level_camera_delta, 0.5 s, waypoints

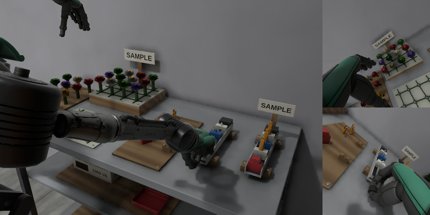R 83 463 636, 11 98 18, 49 -21 85, 10, tips 15 33 124, 24 58 126, 7 58 124, -10 43 56, -22 41 51. L -292 179 985, 0 100 0, -45 0 -89, 96, tips 15 12 123, 21 -106 124, 4 -106 125, -13 -107 122, -28 -104 102. Base. Camera 514, 0 43 90, 100 1 0

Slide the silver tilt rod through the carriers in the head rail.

R522499537501500500490t501508498i499495498m500495498r500500500l500500500 L500500500 B500500500
